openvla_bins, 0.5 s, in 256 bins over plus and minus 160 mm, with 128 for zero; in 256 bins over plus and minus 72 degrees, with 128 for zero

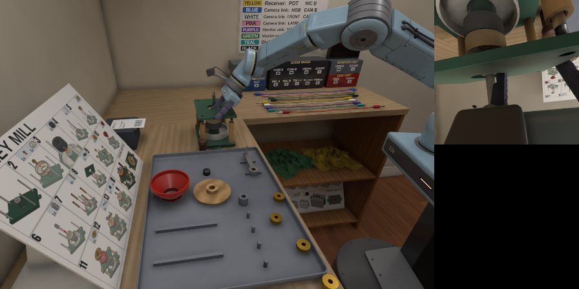R -5 -128 866, -64 71 30, 16 50 -85, 65. Camera 451, 0 -86 -50

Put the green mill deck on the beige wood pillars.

128 130 129 128 128 128 197
